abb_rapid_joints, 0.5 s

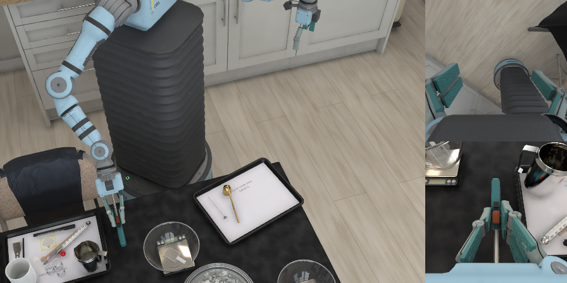R joints -29 58 77 7 -26 -101, 275 -644 53, 49 -50 -72, -72 -69 0, 17. L joints 70 0 45 0 -115 0, 553 212 287, 0 0 -100, 0 -100 0, 120. Torso joints 390. Camera 964 -1294 1490, -30 58 -76, 89 46 0
T_ROB_R: MoveAbsJ [-29.5,57.7,76.9,7.3,-26.1,-100.6], vmax, fine, tool0;
T_ROB_R: g_MoveTo 17.2;
T_ROB_L: MoveAbsJ [69.6,0.0,45.4,-0.1,-115.1,0.0], vmax, fine, tool0;
T_ROB_L: g_MoveTo 120.0;
Set_torso [389.8];

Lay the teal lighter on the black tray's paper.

T_ROB_R: MoveAbsJ [-34.4,62.9,81.5,6.4,-27.8,-93.0], vmax, fine, tool0;
T_ROB_R: g_MoveTo 11.0;
T_ROB_L: MoveAbsJ [69.5,0.0,45.5,0.0,-115.1,0.0], vmax, fine, tool0;
